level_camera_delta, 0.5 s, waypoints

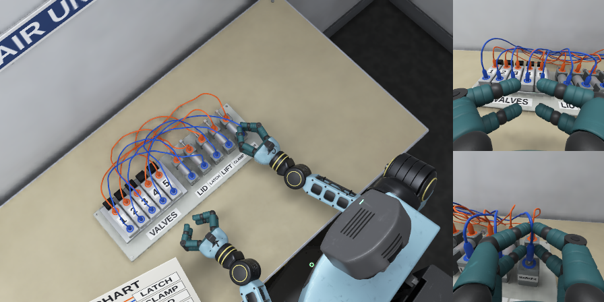R -27 1611 622, -74 2 67, 67 -4 74, 0, tips 19 -3 129, 19 11 130, -19 15 131, -19 -9 130. L -177 1580 341, -72 18 67, 68 0 73, 16, tips 19 16 109, 19 -16 109, -19 -16 109, -19 16 109. Base. Camera 1703, -4 94 33, 100 4 0

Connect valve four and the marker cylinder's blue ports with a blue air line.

R500504500500500500500t500506497i500485493m500495499r500504499 L500499500500501500499t500500500i500499500m500500500r500500500 B500500500
